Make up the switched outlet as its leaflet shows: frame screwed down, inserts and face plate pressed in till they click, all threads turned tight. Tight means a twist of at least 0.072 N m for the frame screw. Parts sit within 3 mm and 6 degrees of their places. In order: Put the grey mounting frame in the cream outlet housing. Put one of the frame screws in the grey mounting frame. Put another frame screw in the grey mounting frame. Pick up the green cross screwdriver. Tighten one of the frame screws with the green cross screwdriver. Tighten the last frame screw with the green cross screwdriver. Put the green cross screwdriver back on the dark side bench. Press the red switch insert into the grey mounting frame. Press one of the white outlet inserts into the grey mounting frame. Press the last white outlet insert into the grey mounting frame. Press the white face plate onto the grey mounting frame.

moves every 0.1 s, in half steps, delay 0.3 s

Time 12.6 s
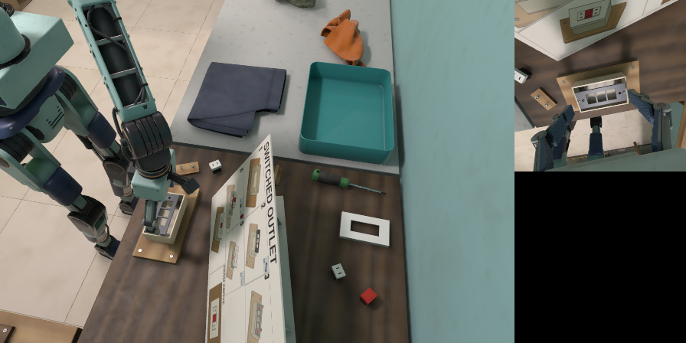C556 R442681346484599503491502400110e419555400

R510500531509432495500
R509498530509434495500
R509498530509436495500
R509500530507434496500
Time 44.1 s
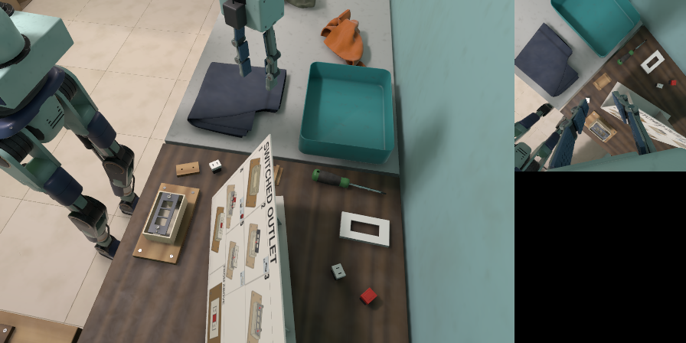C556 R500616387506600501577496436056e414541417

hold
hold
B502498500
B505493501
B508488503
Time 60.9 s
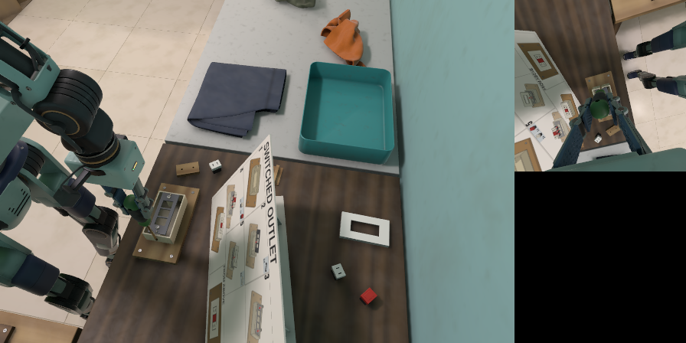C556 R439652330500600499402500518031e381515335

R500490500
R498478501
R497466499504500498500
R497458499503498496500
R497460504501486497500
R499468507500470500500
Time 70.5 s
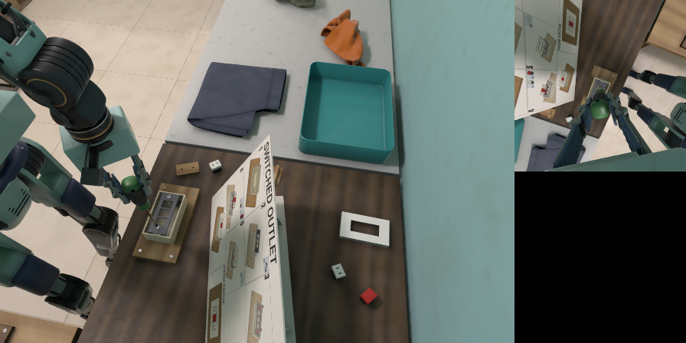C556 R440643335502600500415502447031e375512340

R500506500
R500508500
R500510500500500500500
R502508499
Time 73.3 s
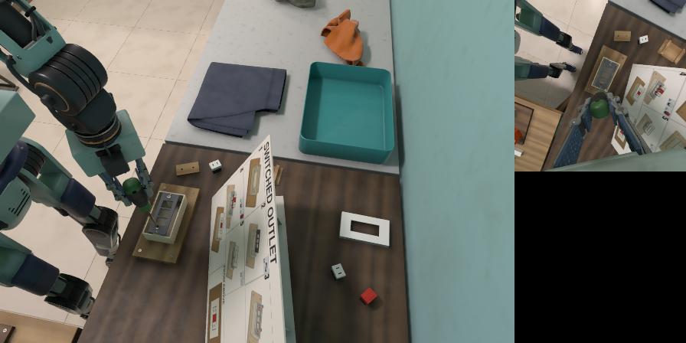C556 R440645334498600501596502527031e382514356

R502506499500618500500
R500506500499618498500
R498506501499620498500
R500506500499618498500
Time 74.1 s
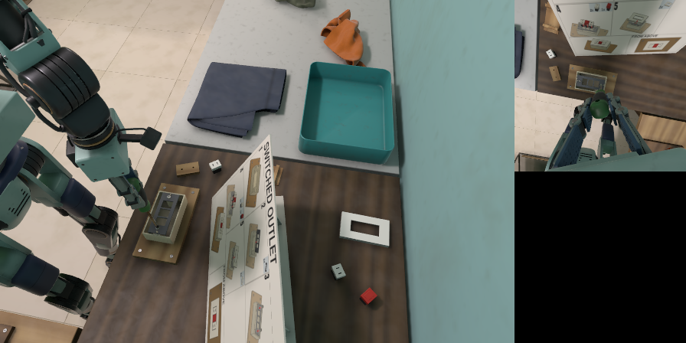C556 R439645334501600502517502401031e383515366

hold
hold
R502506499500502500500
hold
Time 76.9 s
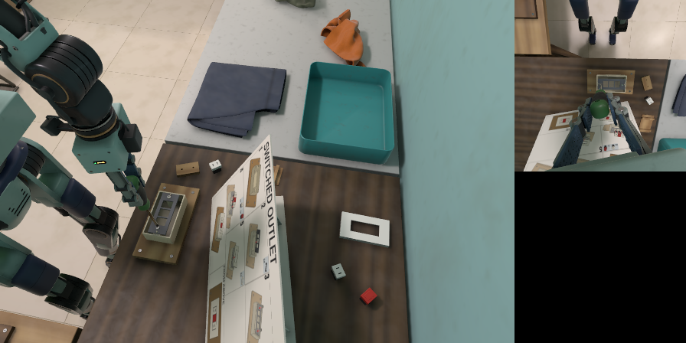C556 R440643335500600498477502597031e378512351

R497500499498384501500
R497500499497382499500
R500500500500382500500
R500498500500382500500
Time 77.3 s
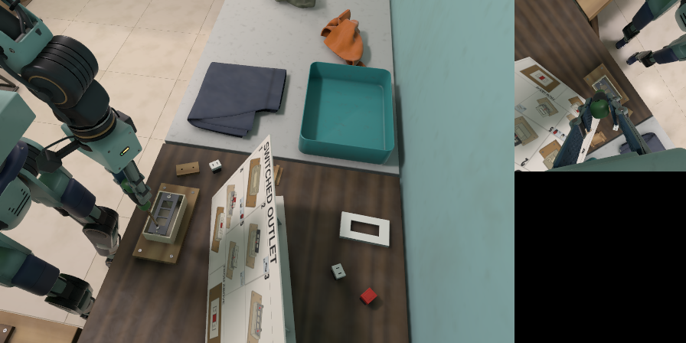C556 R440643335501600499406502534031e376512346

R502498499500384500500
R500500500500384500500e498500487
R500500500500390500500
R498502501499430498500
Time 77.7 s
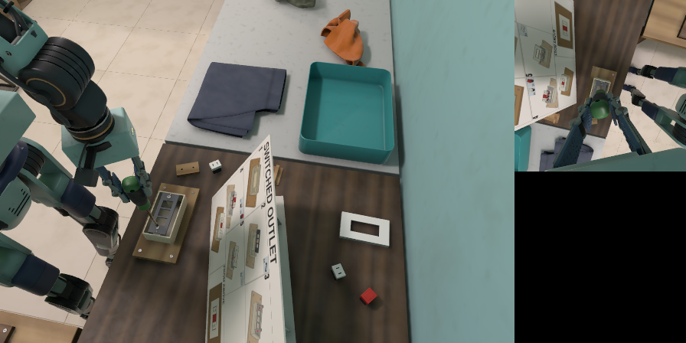C556 R440643335502600500410502457031e375512343

R499504498
R500506500500498500500
R500510500
R500510500
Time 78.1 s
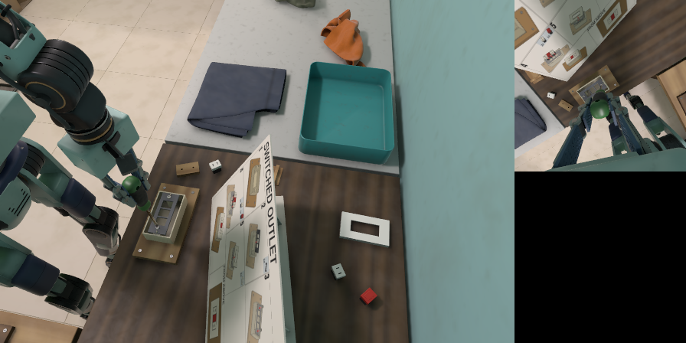C556 R439643335502600501453502412031e375512340

R500510500
hold
hold
R503508501500548500500
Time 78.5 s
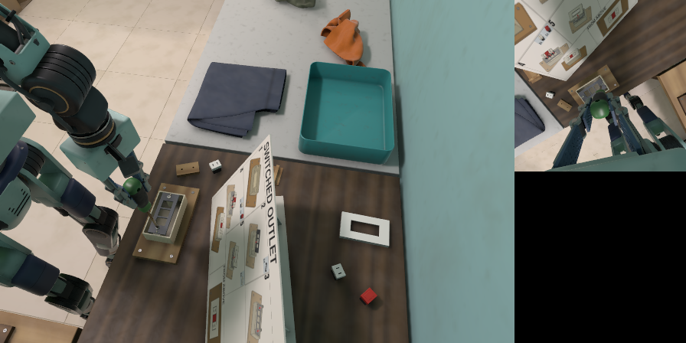C556 R439645335502600501453502412031e376512340

R503508501500598500500
R501508502500618500500
R500508500499620498500
R500508500501618497500
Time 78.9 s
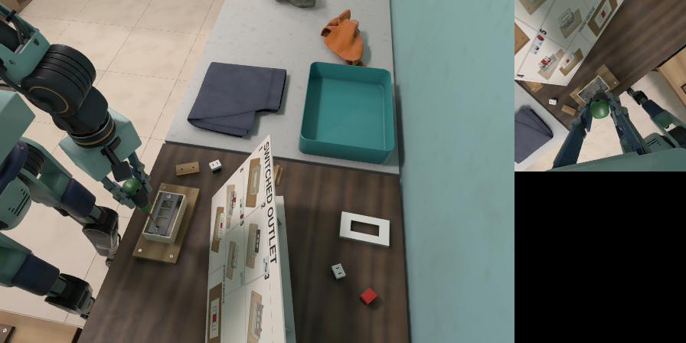C556 R440645335502600501425502433031e377512341

R502508499502618499500
R503508501500620500500
R503508501500618500500
R502508499501620497500
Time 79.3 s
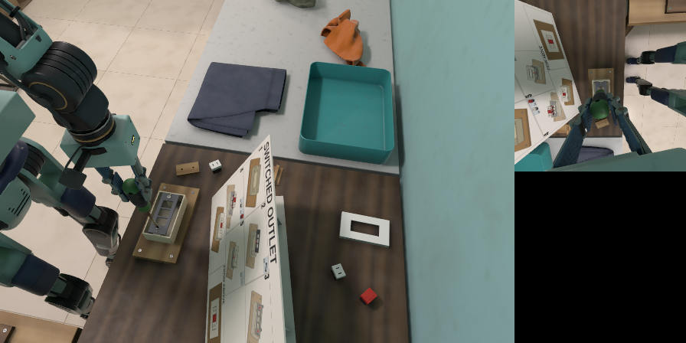C556 R439645335502600499402502517031e378512346

R502508499501620497500
R502508499499618498500
R502508499499620498500
R502508499499620498500e512504528
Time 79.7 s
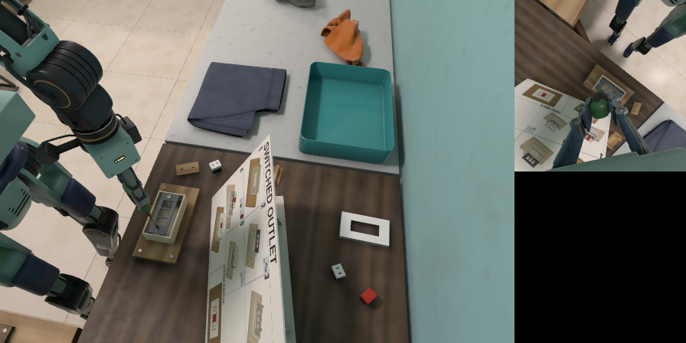C556 R440645335500600498442501582031e379513349

R502508499499620498500e513506529
R502508499499620498500e509506527
R502508499499620498500e508506525
R501508497499618498500e508506525
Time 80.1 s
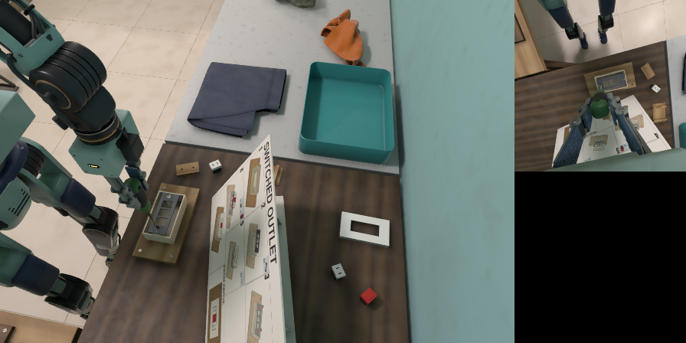C556 R440645335499600499528501596031e381513354

R502508499499618498500e508506525
R500508500499618498500e507506528
R500508500499618498500
R500508500499620498500
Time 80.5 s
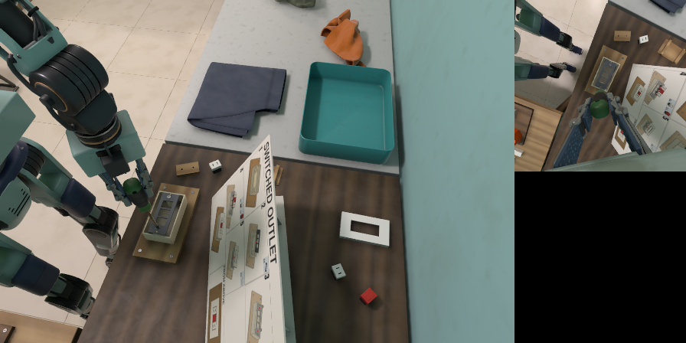C556 R440645334498600501593502537031e383514359

R500508500499620498500
R500508500500618500500
R502508499500618500500
R501508502498618501500
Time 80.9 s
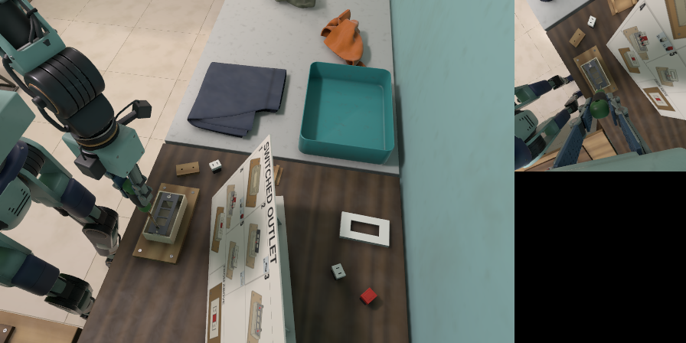C556 R439645334499600502587502451031e384516365

R501508502498620501500
R501508502499620498500e512522554
R501508502500610500500e513524552
R501508502498570501500
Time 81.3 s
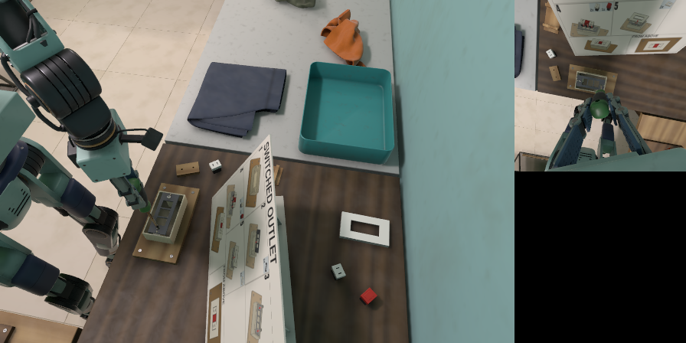C556 R439645334501600502516502401031e386518372

hold
R500508500499504498500
hold
hold
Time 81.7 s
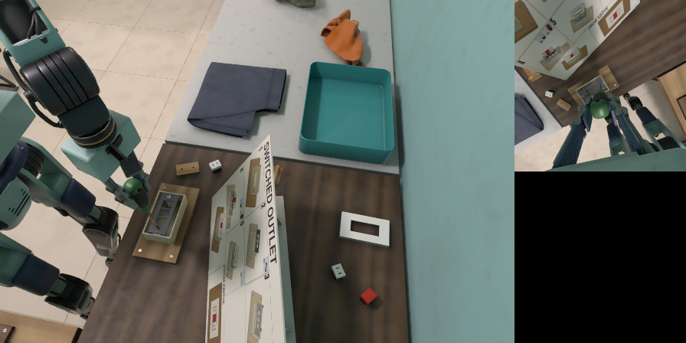C556 R439645335501600501454502411031e387522381

R502498499
R502490499500492500500
R500486500500452500500
R498492501499406498500
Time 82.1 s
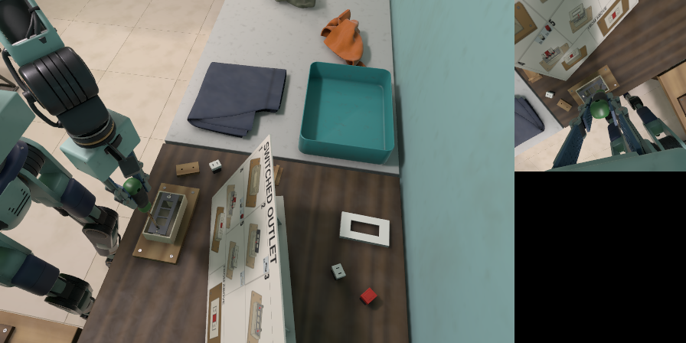C556 R439645335502600501454502411031e387522381

R499498498499388498500
R502500499500384500500
R502498499498382501500
R502498499500384500500
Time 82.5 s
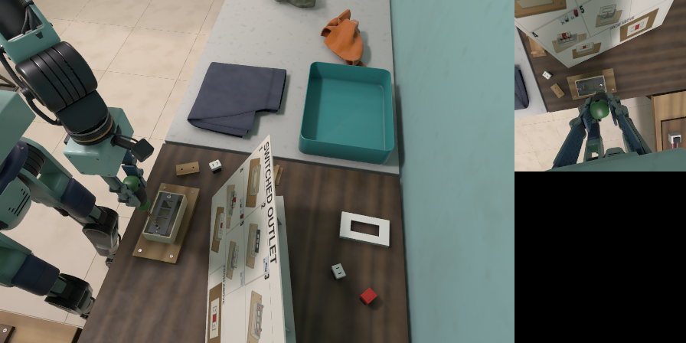C556 R439643334501600502511501401031e384518374

R500500500500384500500
R500500500500384500500
R501500502500384500500
R502498499500384500500
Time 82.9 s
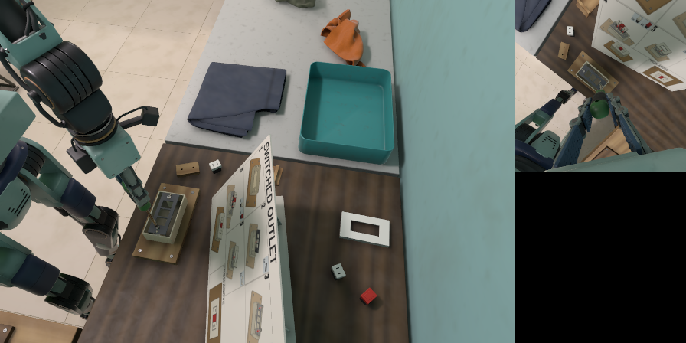C556 R440643334499600501585501447031e383515366

R500500500500382500500
R500500500500384500500
R498500501500382500500
R500500500500382500500
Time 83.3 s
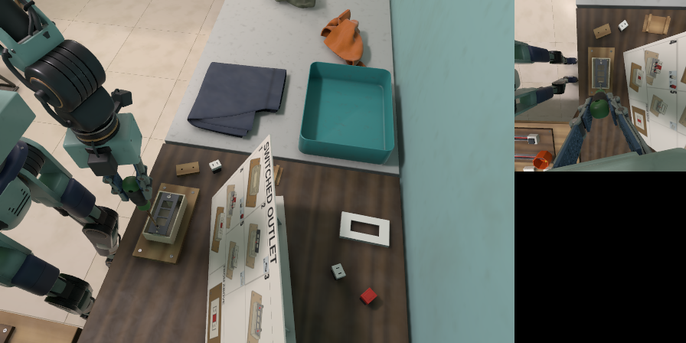C556 R440643334498600500594501533031e381514360

R500500500499382498500
R501498502499386498500e492496488
R499498503498384501500
R501500502498384501500
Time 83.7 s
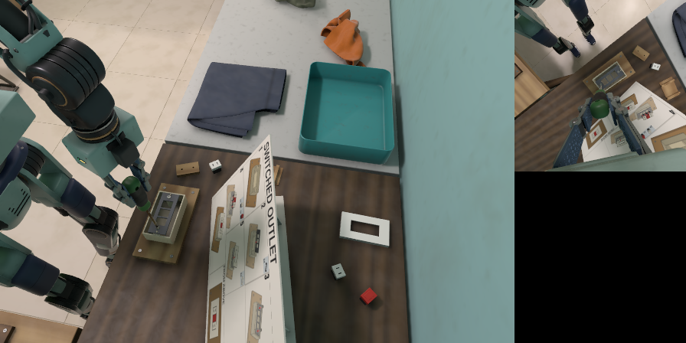C556 R440643334499600499532501595031e380513355

R500500500500384500500
R499500498500384500500
R497500499498382501500
R498500501498382501500
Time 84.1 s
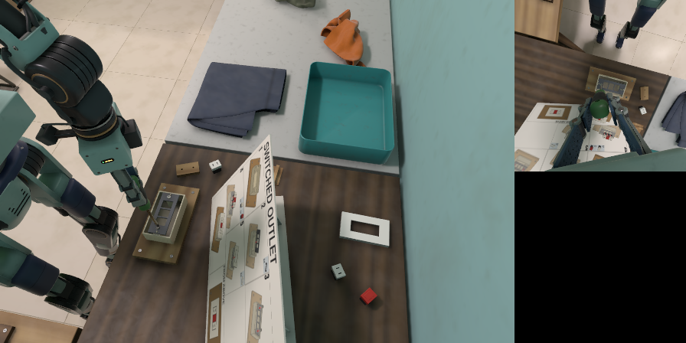C556 R440643335501600498447502585031e378512351

R500500500500384500500
R500500500500384500500
R500500500500384500500
R500498500500384500500
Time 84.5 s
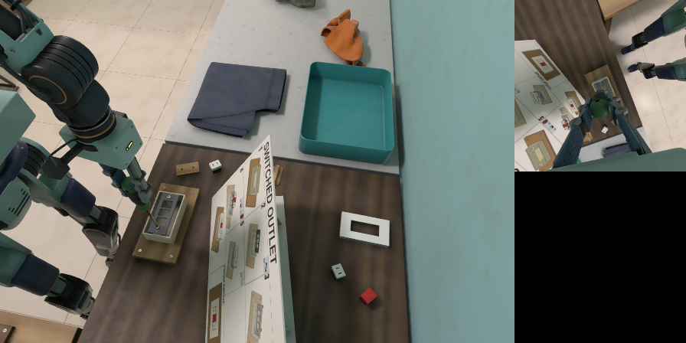C556 R440643335502600499401502511031e377512347

R499498498500384500500
R499500498499390498500
R498502501499434498500
R498504501500478500500
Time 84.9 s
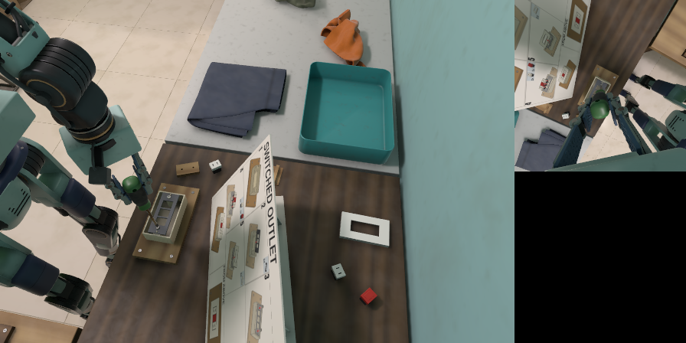C556 R440643334502600500430502429031e376512342

R501506502
R502510499
R502510499
R500508500
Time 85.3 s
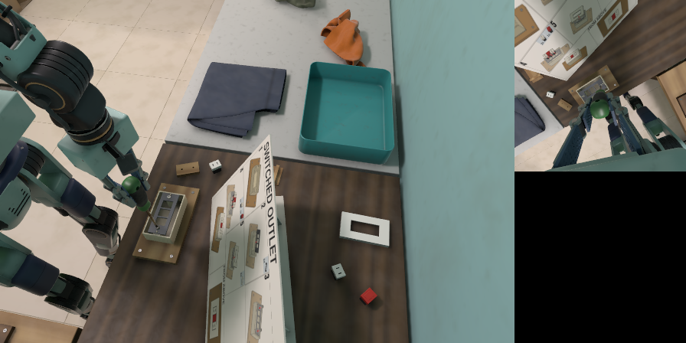C556 R439644335502600501454502411031e375512341

R500506500
hold
hold
R500508500500550500500
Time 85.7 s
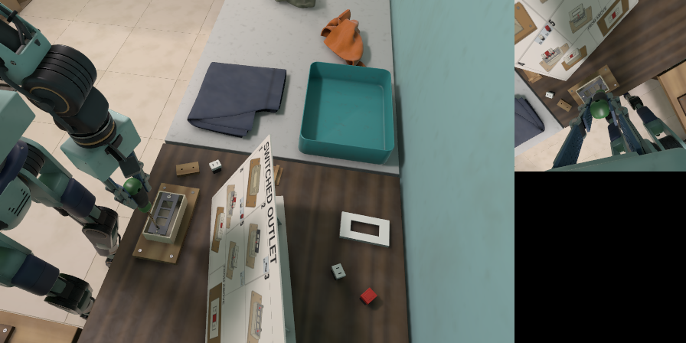C556 R439645334502600501454502411031e377512340

R500508500500600500500e506500526
R501508502500616500500
R501508502500618500500
R500508500500618500500
R500508500502620499500
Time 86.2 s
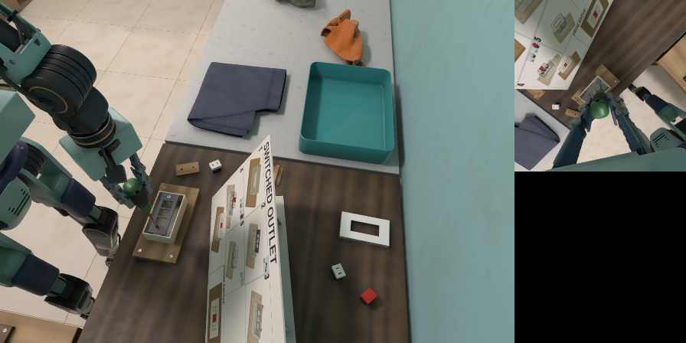C556 R439645334502600500418502443031e378512344

R502508499501618497500
R503508501499618498500
R503508501500620500500
R502508499501620497500
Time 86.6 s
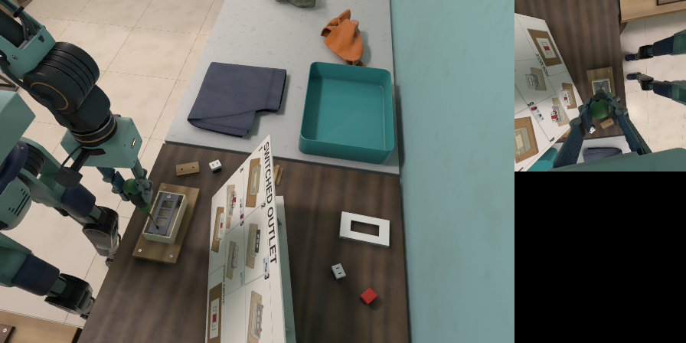C556 R439645334501600499402502518031e378512348

R502508499501620497500e510504529
R502508499501620497500
R503508501499618498500
R502508499499620498500
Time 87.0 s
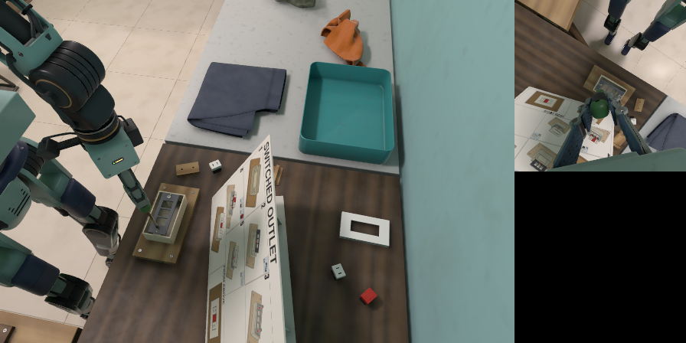C556 R440645335500600498462501593031e381513354

R502508499499618498500
R502508499499618498500
R502508499499618498500
R501508497499620498500
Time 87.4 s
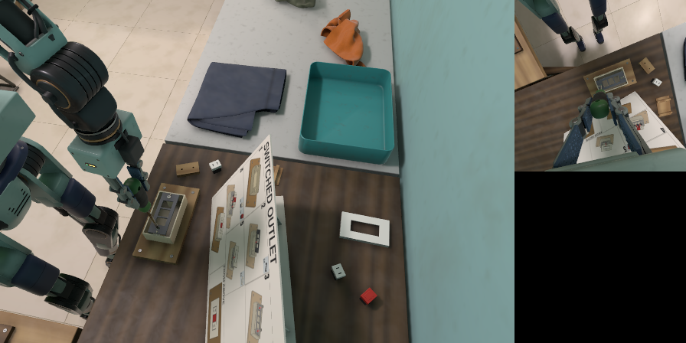C556 R440645335498600499539502592031e382514358

R499508498499620498500e508508534
R500508500499620498500
R500508500497620499500
R500508500497620499500
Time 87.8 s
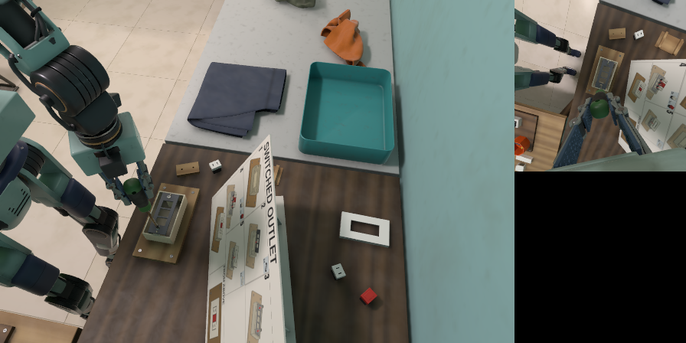C556 R440645334498600501596502527031e384515362

R500508500499618498500
R500508500500620500500
R501508502498620501500e513522552
R501508502498618501500e513526556
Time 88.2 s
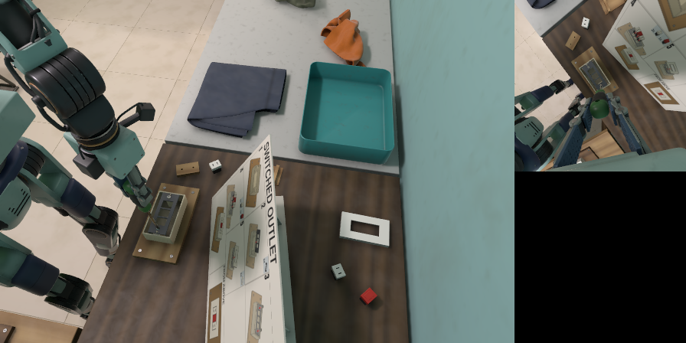C556 R439645334500600502575502434031e386518371

R500508500500620500500e515530555
R500508500500610500500e515530551
R501508502498568501500e508520534
R501508502498526501500e504508516
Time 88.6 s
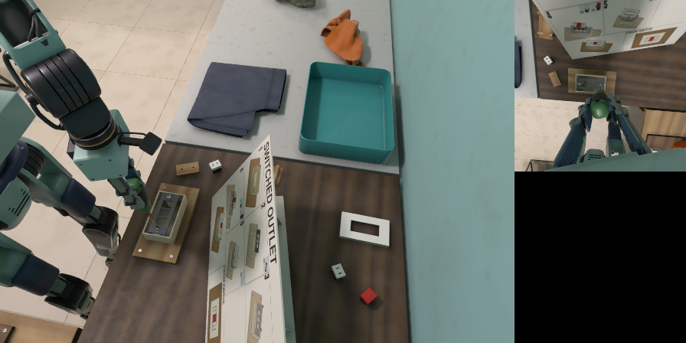C556 R439645334501600502493502400031e388523382

hold
hold
R500498500
R501488502499494498500
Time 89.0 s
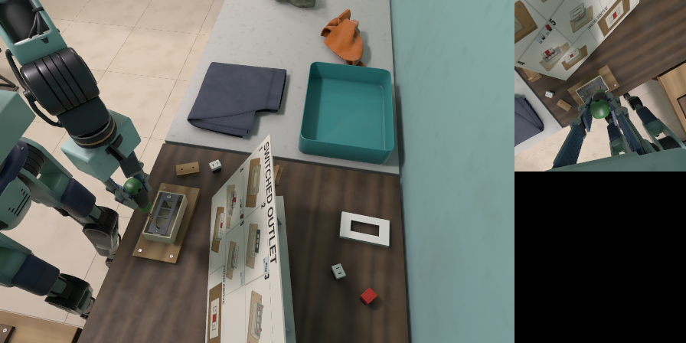C556 R439645334502600501454502411031e389525386

R500486500499456498500
R499490498500418500500
R501498497500402500500
R502500499500400500500
